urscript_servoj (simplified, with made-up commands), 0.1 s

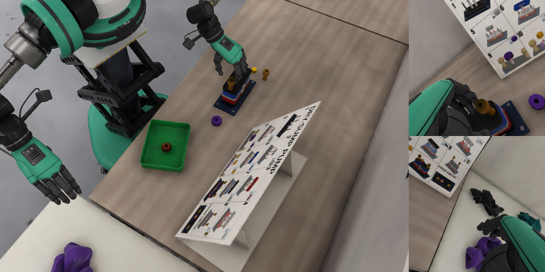R joints 17 72 32 107 75 -93 7, 462 -478 209, 0 0 -100, 100 0 0, 96, tips 15 -12 123, 21 106 124, 4 106 125, -13 107 122, -28 104 102. L joints 107 44 -85 120 58 -94 87, 513 103 132, 3 1 -100, -97 -22 -3, 39, tips 15 -23 124, 19 -80 126, 4 -72 126, -12 -72 122, -27 -74 109. Torso joints 179. Base. Camera 953 -509 997, -34 39 -86, 74 67 1
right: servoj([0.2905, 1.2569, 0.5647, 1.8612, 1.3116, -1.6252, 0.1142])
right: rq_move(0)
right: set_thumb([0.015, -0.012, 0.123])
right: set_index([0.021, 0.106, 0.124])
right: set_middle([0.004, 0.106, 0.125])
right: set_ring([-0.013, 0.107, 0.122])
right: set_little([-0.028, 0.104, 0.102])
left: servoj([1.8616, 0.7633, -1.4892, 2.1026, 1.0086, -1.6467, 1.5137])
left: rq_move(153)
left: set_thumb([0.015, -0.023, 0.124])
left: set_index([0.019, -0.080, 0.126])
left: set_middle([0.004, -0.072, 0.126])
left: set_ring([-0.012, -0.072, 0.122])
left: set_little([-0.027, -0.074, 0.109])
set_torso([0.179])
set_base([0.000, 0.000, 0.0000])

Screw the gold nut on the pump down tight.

right: servoj([0.2879, 1.2491, 0.5763, 1.8613, 1.3092, -1.6320, 0.1081])
left: servoj([1.8619, 0.6479, -1.4911, 2.0361, 1.0076, -1.6662, 1.5437])
left: rq_move(165)
left: set_thumb([0.015, -0.022, 0.124])
left: set_index([0.021, -0.071, 0.125])
left: set_ring([-0.012, -0.071, 0.122])
